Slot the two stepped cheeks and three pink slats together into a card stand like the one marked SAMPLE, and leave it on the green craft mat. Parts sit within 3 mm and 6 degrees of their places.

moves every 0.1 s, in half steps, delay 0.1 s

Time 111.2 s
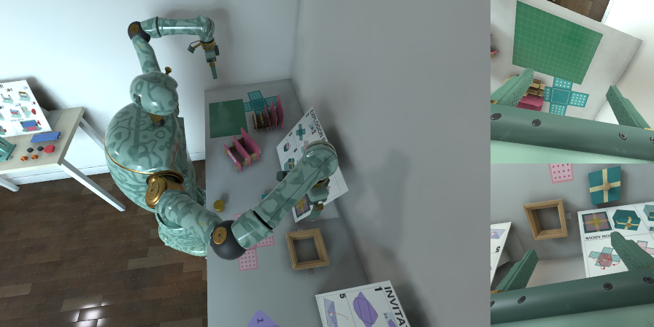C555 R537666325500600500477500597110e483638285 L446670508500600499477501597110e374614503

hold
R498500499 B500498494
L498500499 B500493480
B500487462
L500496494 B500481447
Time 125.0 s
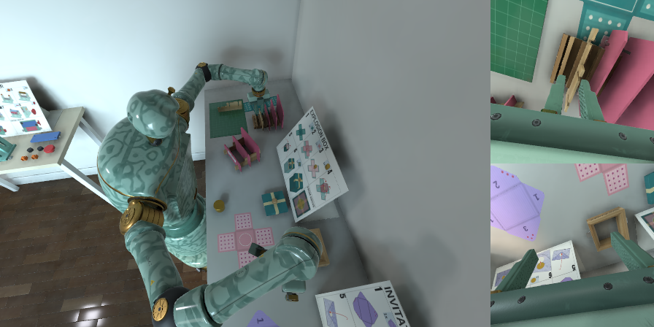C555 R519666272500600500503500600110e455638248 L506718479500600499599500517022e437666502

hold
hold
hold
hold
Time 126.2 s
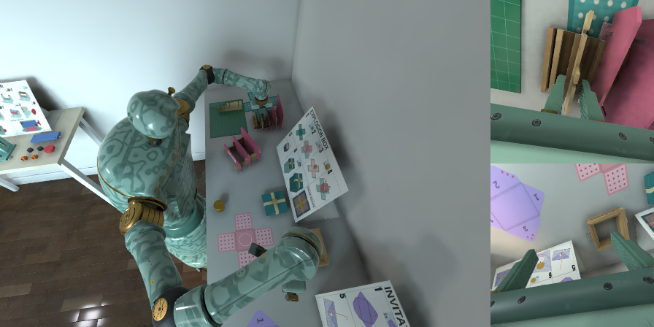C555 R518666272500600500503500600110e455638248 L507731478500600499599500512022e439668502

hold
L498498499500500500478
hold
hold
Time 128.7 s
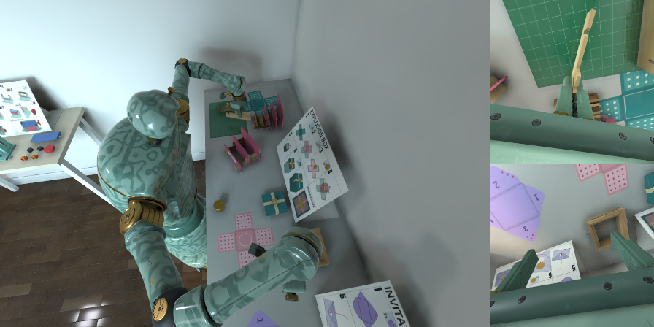C555 R518666272500600500503500600110e455638248 L475723480500600500518500598003e407660505

L453512503500448500500
L461508502500458500500
L478504501500476500500
L492502499
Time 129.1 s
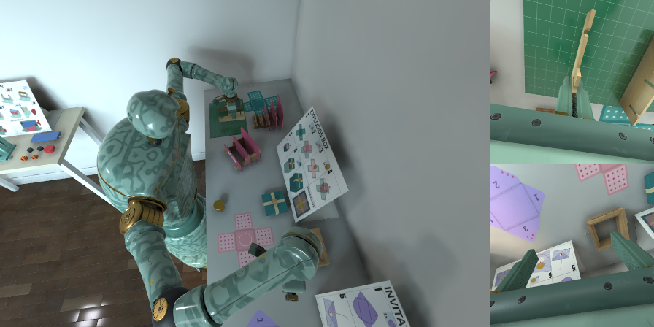C555 R518666272500600500503500600110e455638248 L467725480500600500488500599003e399657504

hold
hold
L500510500
L500520500
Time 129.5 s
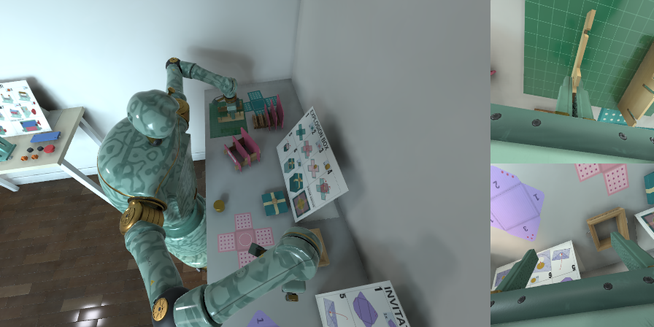C555 R518666272500600500503500600110e455638248 L467726480500600500488500599003e400657504

L500526500
L498526499
L498520499
L500514500
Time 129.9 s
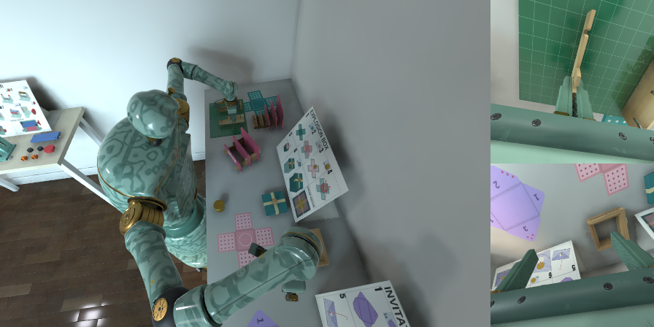C555 R518666272500600500503500600110e455638248 L467732480500600500488500599003e401658504

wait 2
L498502499
hold
L498502499500500500519
hold
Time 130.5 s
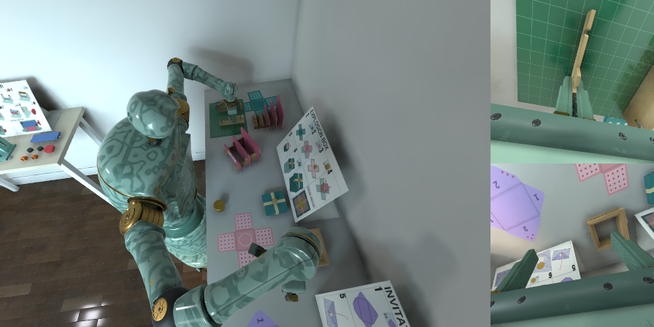C555 R518666272500600500503500600110e455638248 L467732480500600500488500599004e401658504

hold
hold
L500496500
L502484501
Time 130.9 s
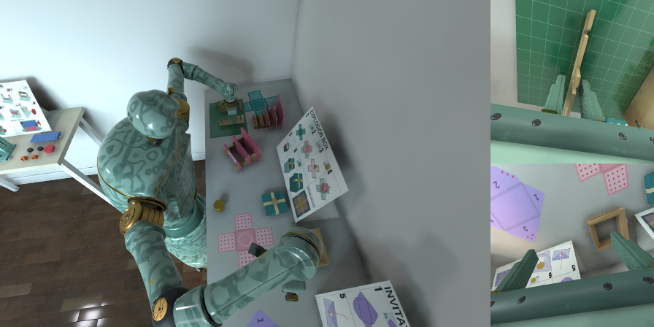C555 R518666272500600500503500600110e455638248 L467733480500600500488500599022e401658504

L506470502
L516462503500508500500e506508502
L528466503500518500500
L544474506498536499500
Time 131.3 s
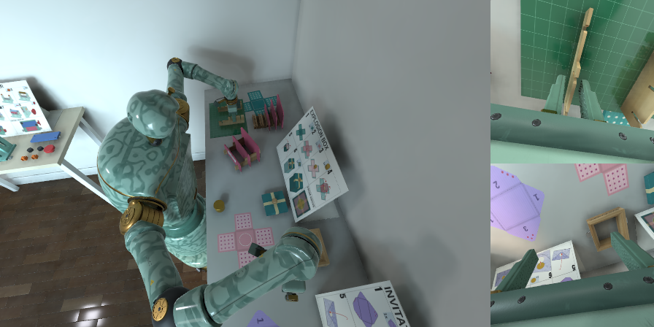C555 R518666272500600500503500600110e455638248 L469726480500600500492500600022e403659505

L556478508500550500500
L568478510500560500500
L577478509500564500500
L581478510500566500500
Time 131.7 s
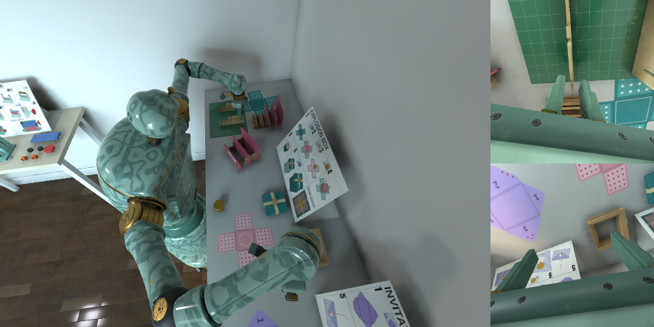C555 R518666272500600500503500600110e455638248 L482722482500600499528501596022e415661506

L581476510501564498500
L580476512501564498500
L580476512501564498500
L581478510501564498500
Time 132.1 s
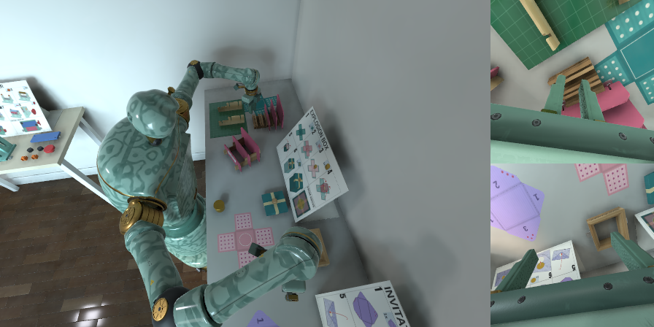C555 R518666272500600500503500600110e455638248 L499717484500600499569501573022e431664504

L581476510501564498500
L582476513503566499500
L578476511503562499500
L565482509501552498500
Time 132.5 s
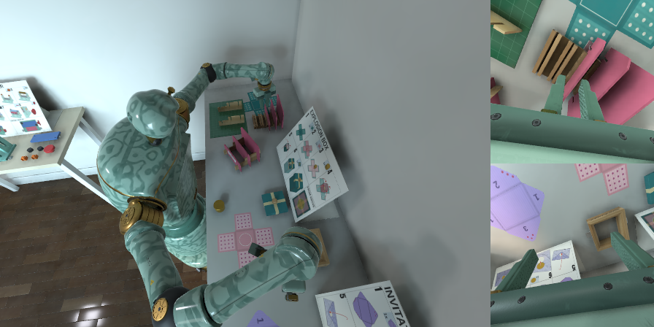C555 R518666272500600500503500600110e455638248 L516712486500600499594501534022e447666498

L544488506501536498500
L522492505503518499500
L508496503503506499500
hold
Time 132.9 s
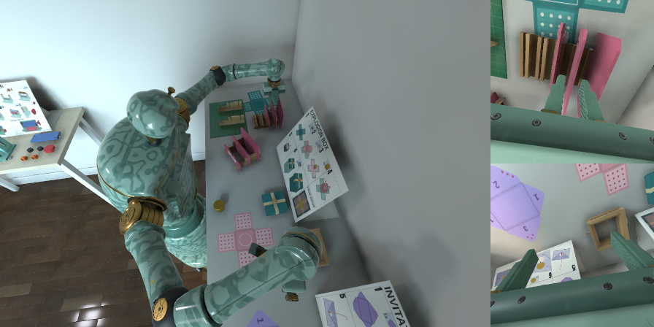C555 R519666272500600500503500600110e455638248 L524710487499600499599501512022e453666495

hold
L497512501e492498504
L499528502
L499548502
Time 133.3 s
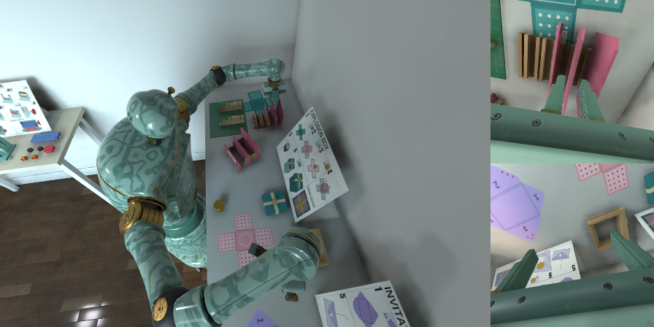C555 R518666272500600500503500600110e455638248 L524712487500600499599500512022e452666496

L500562500
L498556499
L498538499
L500520500
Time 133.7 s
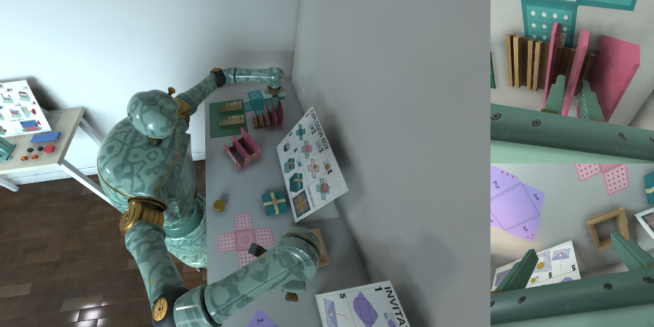C555 R519666272500600500503500600110e455638248 L524723487500600499599500512022e452670496

hold
hold
L498498499501500498478
hold
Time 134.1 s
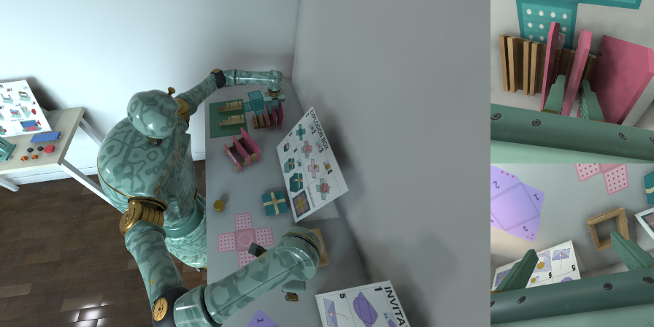C555 R519666272500600500503500600110e455638248 L524725487500600499599500512022e452671496

L497498501500500500500
hold
hold
hold
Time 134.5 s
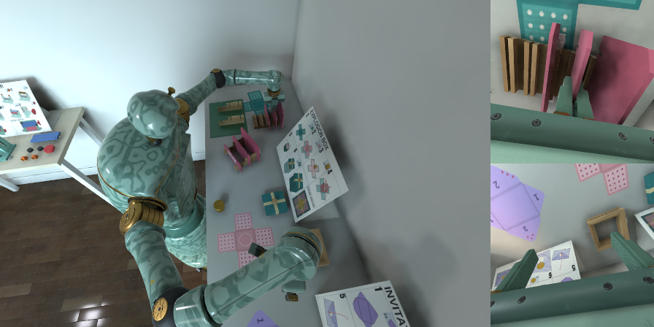C555 R519666272500600500503500600110e455638248 L524725487500600499599500512003e452671496

L500482500
L500464500
L498436499
L492414499
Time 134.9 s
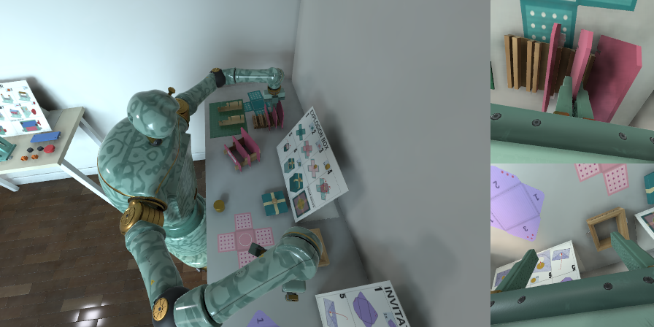C555 R519666272500600500503500600110e455638248 L524718487500600500599500512003e452668496

L472404503
L449414508
L422442514
L402470516
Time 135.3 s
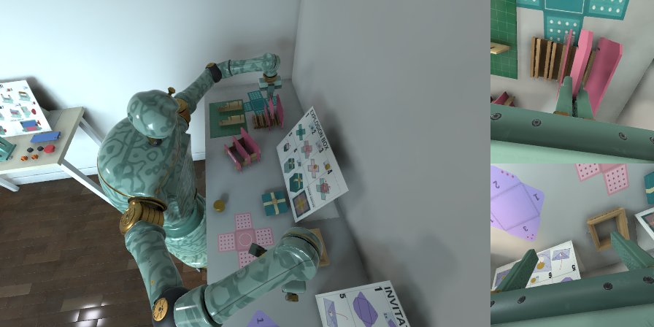C555 R519666272500600500503500600110e455638248 L515701489501600500599499512003e444663500

L391490517
L389498518
L389500518
L389500518
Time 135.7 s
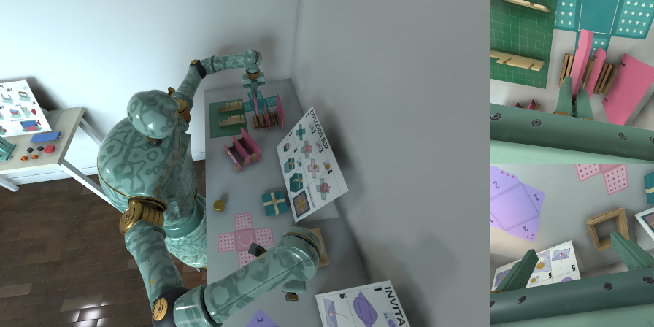C555 R518666272500600500503500600110e455638248 L493700493501600500599499512003e422661505

L387502515e390498501
L387502515
L391504517
L400506515
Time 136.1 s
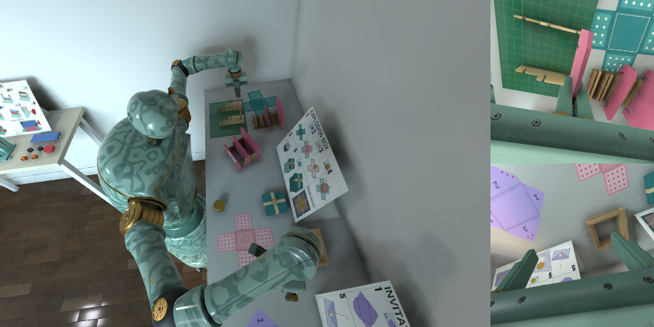C555 R518666272500600500503500600110e455638248 L470701496501600500599499512003e399661504

L431516511
L463524504
L487518502e489510496
Le498510499
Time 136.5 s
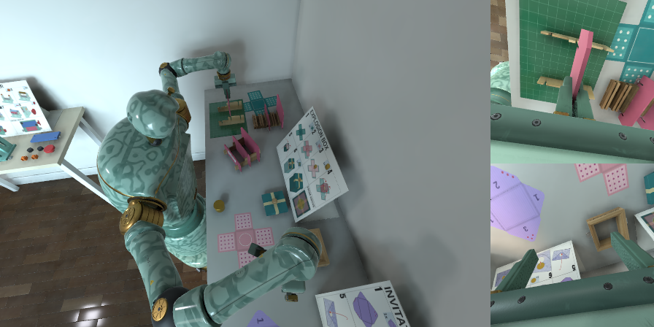C555 R518666272500600500503500600110e455638248 L461704498500600500599500512003e389662502

hold
hold
L500520500500498500500
L500538500
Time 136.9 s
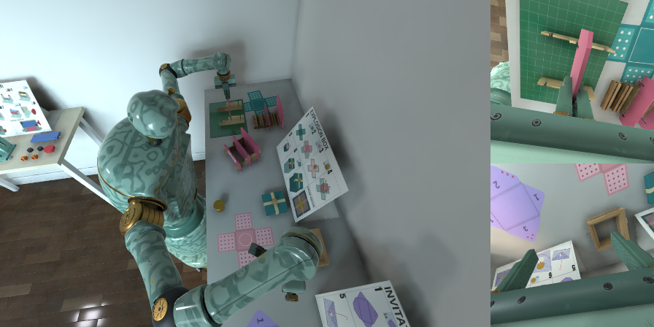C555 R518666272500600500503500600110e455638248 L461706498500600500599500512003e389663502

L498538499
L498528499
L498524499
L500524500
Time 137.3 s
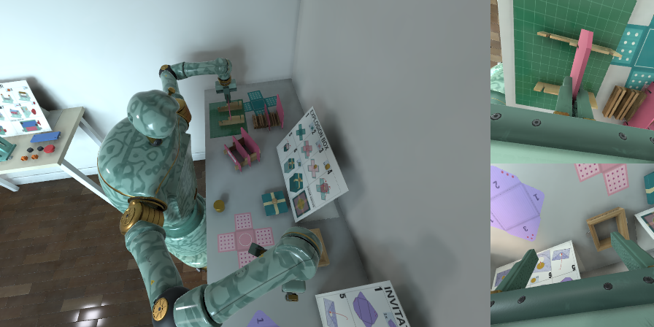C555 R518666272500600500503500600110e455638248 L461713498500600500599500513003e388665501

L500526500
L498526499
L498522499e496512499
L500518500e498512499
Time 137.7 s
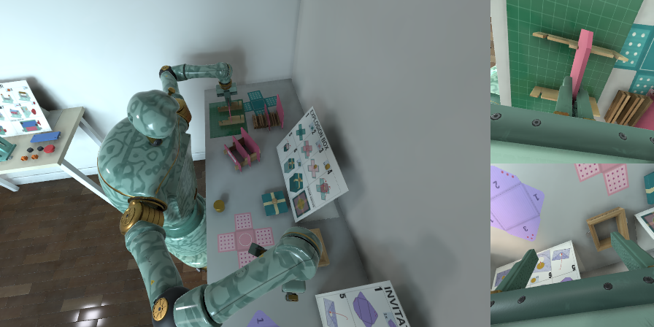C555 R518666272500600500503500600110e455638248 L461718498500600500599500513003e388666501

L500522500e498510499
L500528500e500506500
L498532499e498506499
L498530499e498506499
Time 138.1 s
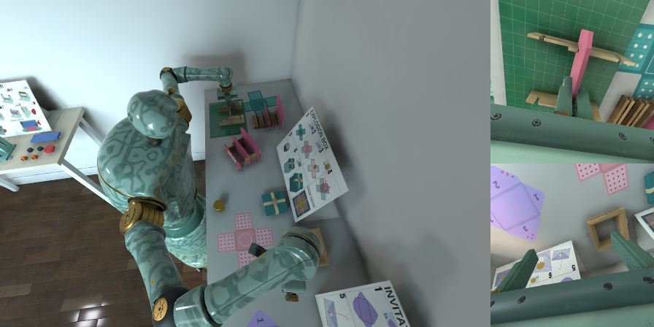C555 R518666272500600500503500600110e455638248 L461724498500600500599500513003e388668501

L498518499e496508499
L500506500
hold
hold
L500500500
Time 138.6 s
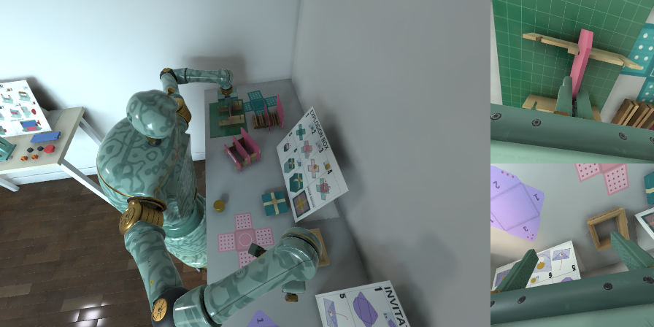C555 R518666272500600500503500600110e455638248 L461726498500600500599500513003e388669501

hold
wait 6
L500500500500500500519
hold
hold
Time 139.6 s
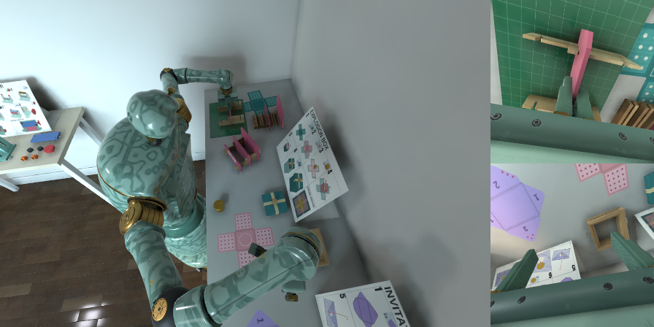C555 R518666272500600500503500600110e455638248 L461726498500600500599500513022e388668501

hold
L498494499
L498482499
L500466500
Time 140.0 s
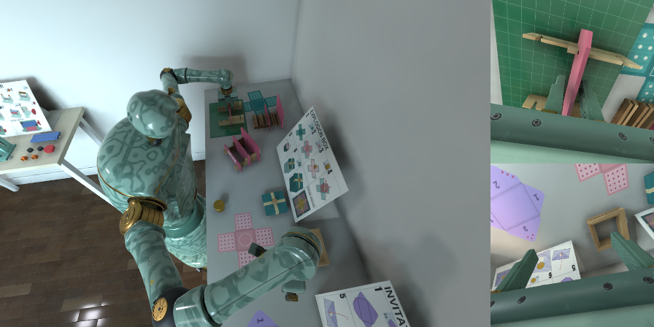C555 R518666272500600500503500600110e455638248 L461724498500600500599500513022e388668501

L502434501
L511412497e513478506
L537412491e546480515
L566432486500500500500
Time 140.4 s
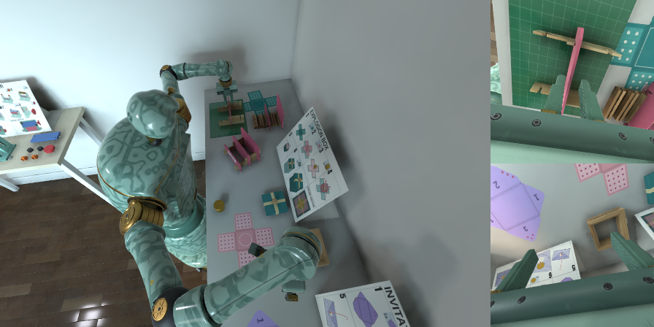C555 R518666272500600500503500600110e455638248 L464709497501600500599499513022e392664502

L590470482
L604502480
L609520477
L609524477
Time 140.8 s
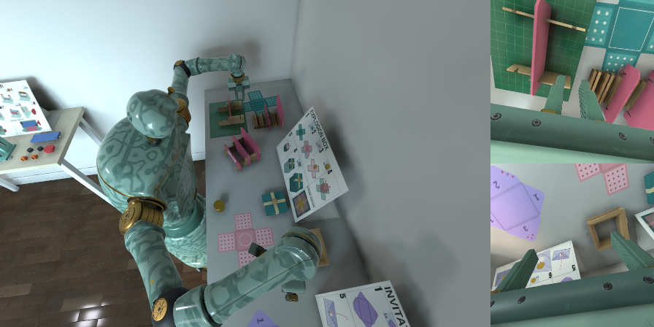C555 R519666272500600500503500600110e455638248 L484707493500600500599500513022e413662506

L609524477
L609524477
L604526478501502498500
L595528481
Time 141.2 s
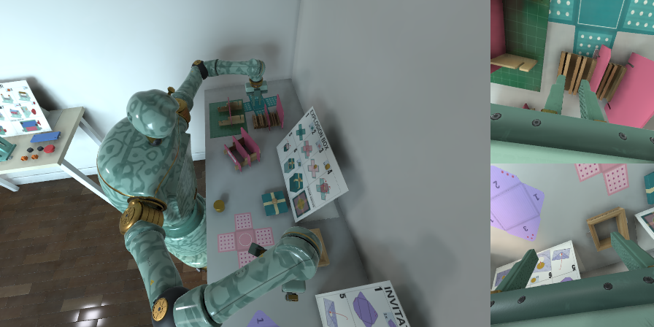C555 R519666272500600500503500600110e455638248 L506712488499600499599501512022e435663503

L563530487
L529528495
L508516501
L502506501
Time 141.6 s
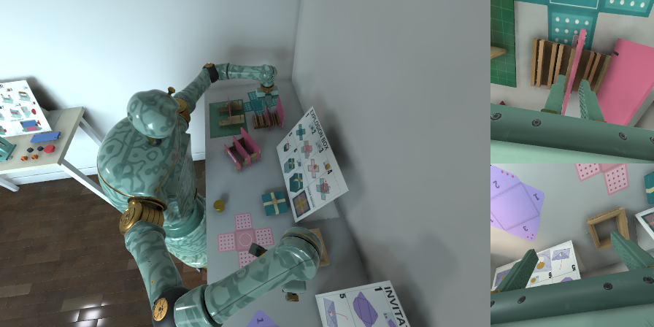C555 R518666272500600500503500600110e455638248 L515717486500600499599500512022e444665500

L500500500
hold
hold
L497502501
L499512502
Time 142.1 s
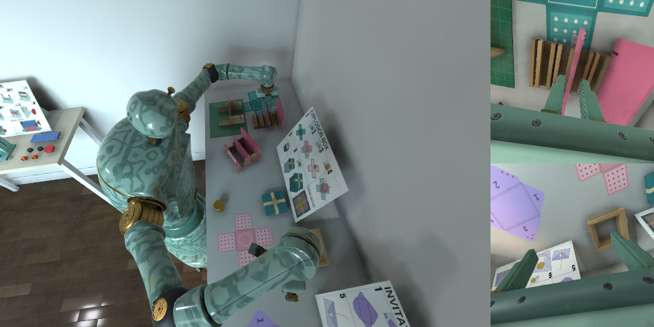C555 R518666272500600500503500600110e455638248 L515718486500600499599500512022e443665500

L499526502
L498546499e500504500
L498560499
L500552500
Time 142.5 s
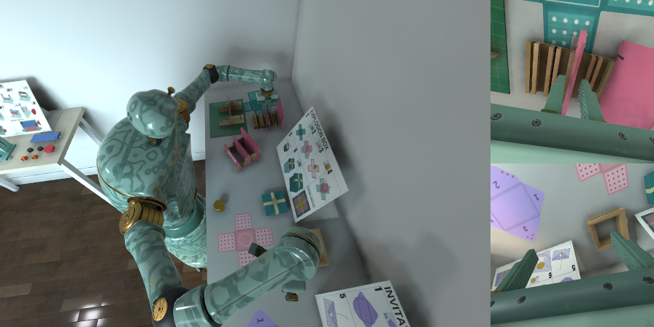C555 R518666272500600500503500600110e455638248 L515727486500600500599500512022e444666500

L500538500
L498518499
hold
hold
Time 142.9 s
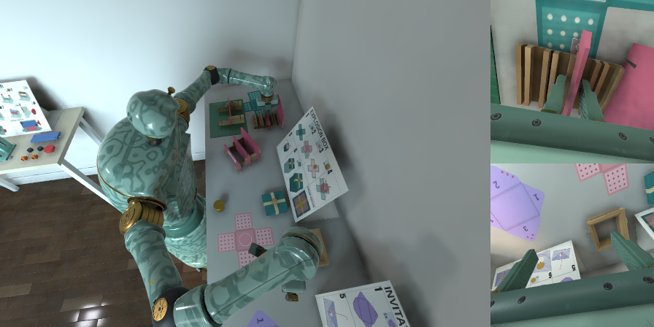C555 R518666272500600500503500600110e455638248 L515732486500600499599500512022e444668500

L499498502500500500478
hold
hold
hold
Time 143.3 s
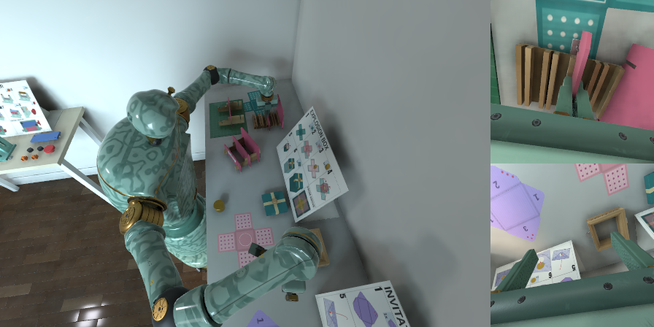C555 R518666272500600500503500600110e455638248 L515732486500600499599500512003e444668500

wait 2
L498484499
L498462499
L498432499
L496408499
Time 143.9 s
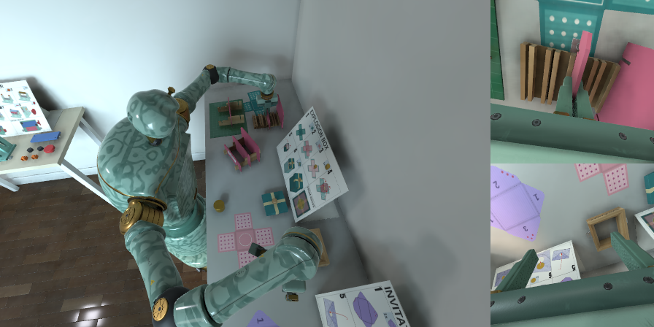C555 R518666272500600500503500600110e455638248 L515725486501600499599499512003e443666500

L481398500
L461400504
L432424509
L409448514
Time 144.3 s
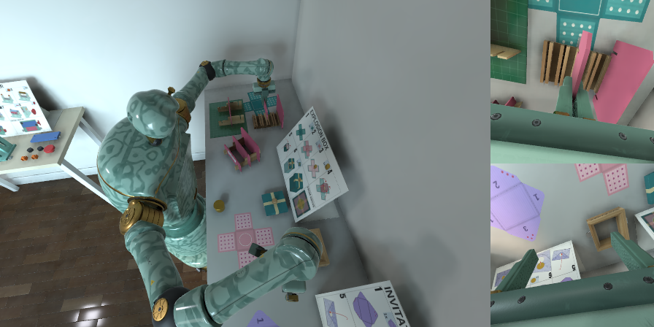C555 R519666272500600500503500600110e455638248 L508705487501600500599499512003e437662502

L393476517
L387492515
L384500514e389508510
L384502514e384512500
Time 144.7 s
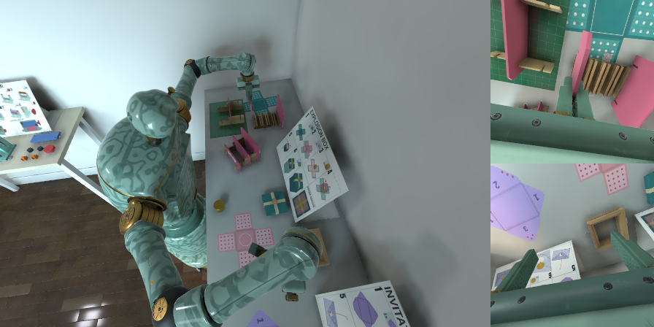C555 R518666272500600500503500600110e455638248 L485702491501600500599499512003e415662506

L385502517e387512490
L385502517e388514482
L386506515499498502500e385518472
L390516514e390520463
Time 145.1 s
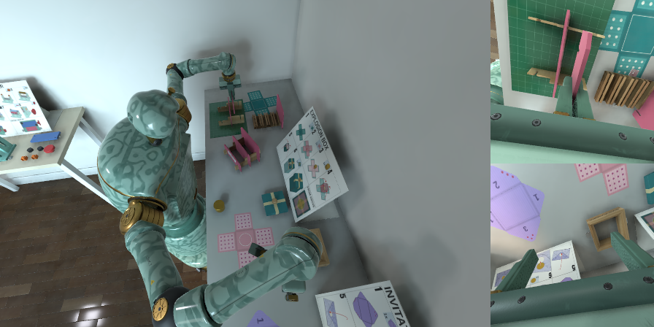C555 R518666272500600500503500600110e455638248 L462703494501600500599499512003e391665502

L408542511e408530461
L432564509e428542463
L463564504e462542475
L483548501
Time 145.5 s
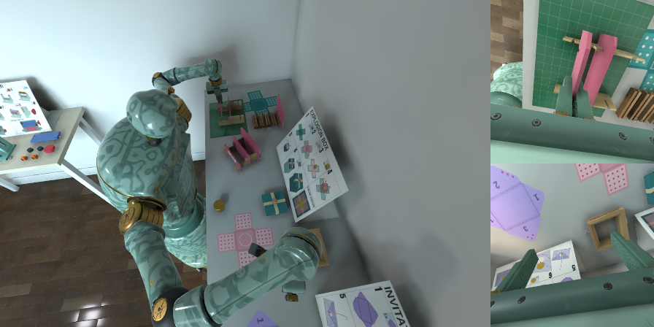C555 R518666272500600500503500600110e455638248 L448714496501600500599499513003e376673495

L496524499
hold
hold
hold
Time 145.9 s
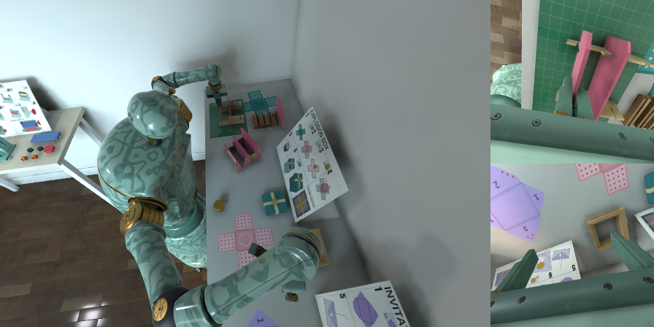C555 R518666272500600500503500600110e455638248 L447717496500600500599500513003e376675494

L499518502
L497538501
L497546501
L498542499e498530493
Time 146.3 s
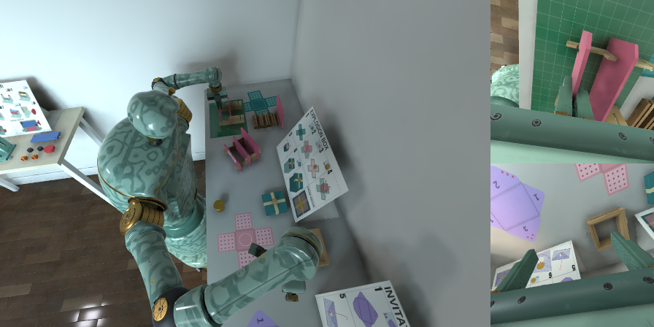C555 R518666272500600500503500600110e455638248 L447723497500600500599500513003e375678493

L500534500e497526495
L500524500e498520493
L499520502
L498520499
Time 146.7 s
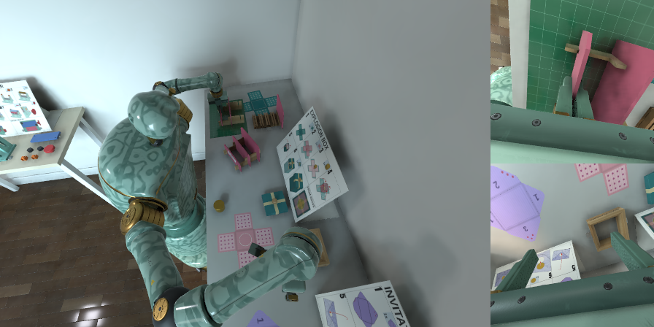C555 R518666272500600500503500600110e456638248 L447729497500600500599500513003e375682492

L498520499
L498520499
L500512500
hold
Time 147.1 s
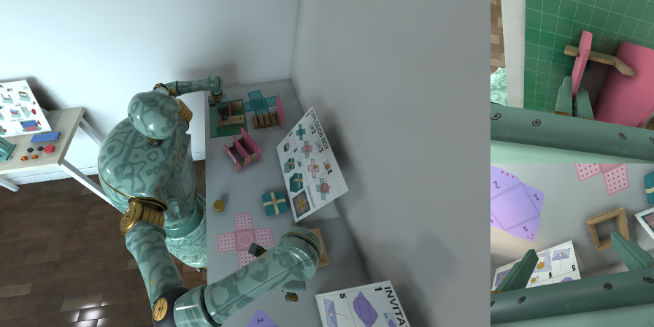C555 R518666272500600500503500600110e456638249 L447732497501600500599499513003e375684492

hold
L500500500
hold
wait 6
L500500500500500500519
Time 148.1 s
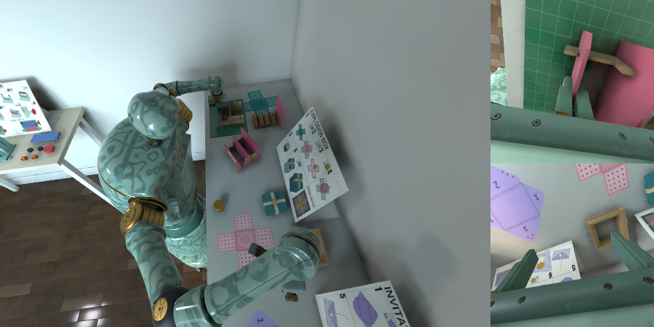C555 R518666272500600500503500600110e456638248 L447732497500600500599500513003e375684492

hold
hold
L498490499
L498478499
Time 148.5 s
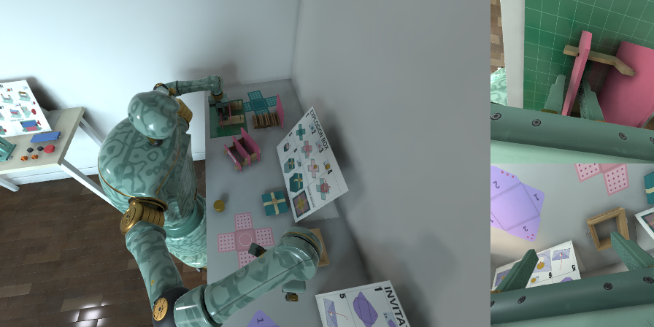C555 R518666272500600500503500600110e456638248 L447732497500600500599500513022e375683492

L500454500
L502426501e508458513
L515410501e522450522
L537408497e540446532
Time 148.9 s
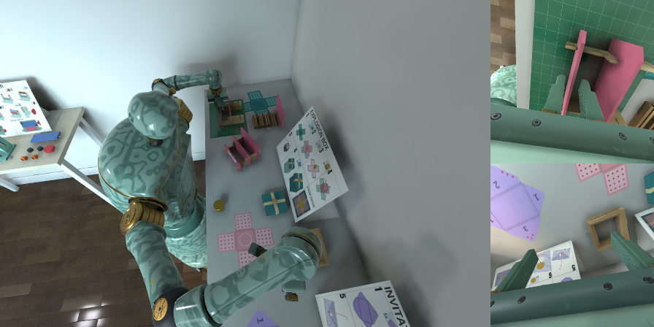C555 R518666272500600500503500600110e456638248 L448719497501600500599499513022e376675495

L563424495e565448540
L585450492e587462542
L600474491e608474538
L606486491e610484530
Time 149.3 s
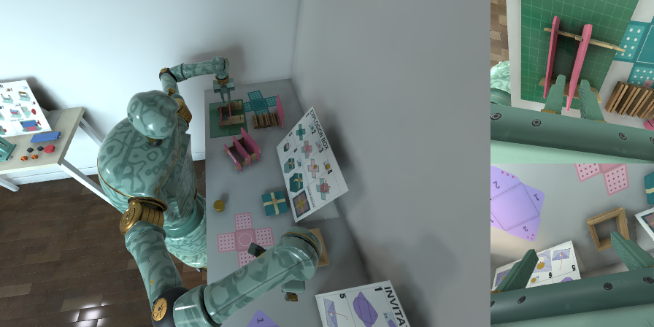C555 R518666272500600500503500600110e456638248 L464707495500600500599500513022e393667503

L606490491
L604492490
L606492491
L608492492
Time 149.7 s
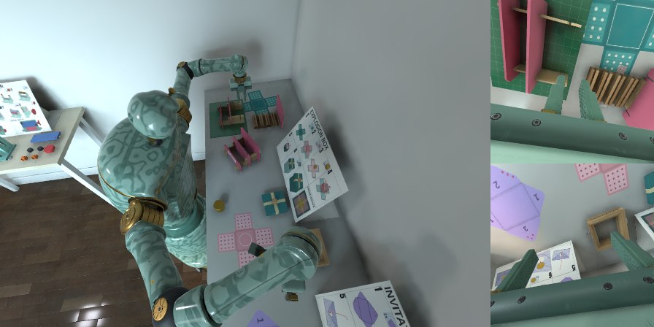C555 R518666272500600500503500600110e456638248 L486706493499600499599501513022e416663506

L606492491
L606492491
L606492493
L606492491
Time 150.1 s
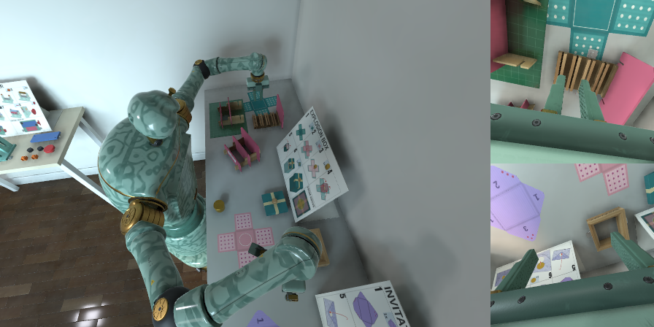C555 R518666272500600500503500600110e456638248 L509704491499600499599501513022e438661502

L604492492e593486461
L599492493
L582490495
L558494496
